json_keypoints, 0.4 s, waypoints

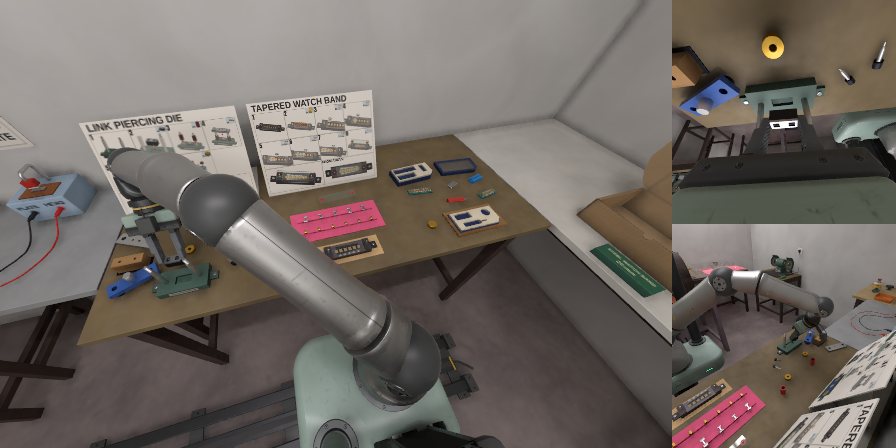R 380 473 89, -53 -1 -84, 0 -100 2, 39. Base. Camera 6 134 585, 60 -14 -79, -23 -97 0
{"arm": {"points": [443.7, 475.2, 190.6, 379.5, 503.1, 88.8, 379.6, 443.8, 89.8]}, "base": [0.0, 0.0, 0.000]}

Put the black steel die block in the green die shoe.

{"arm": {"points": [423.9, 476.9, 155.5, 358.1, 485.1, 55.0, 358.6, 464.6, 55.1]}, "base": [0.0, 0.1, 0.000]}
